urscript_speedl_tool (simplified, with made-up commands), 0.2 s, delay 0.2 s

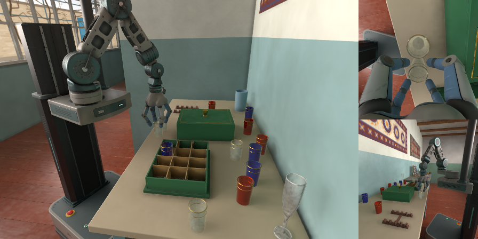R -119 402 937, 0 100 0, 44 0 -90, 62, tips 0 -40 158, 40 0 157, 0 41 157, -40 0 157. Base. Camera 481, -1 39 92, 100 2 0

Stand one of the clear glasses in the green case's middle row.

speedl(in_tool([0.000, 0.000, 0.000, 0.00, 0.00, 0.00]), a=5)
rq_move(166)
set_thumb([0.000, 0.025, 0.000])
set_index([-0.024, 0.000, 0.000])
set_middle([0.000, -0.020, 0.000])
set_ring([0.020, 0.000, 0.000])
set_base([0.000, 0.000, 0.00])
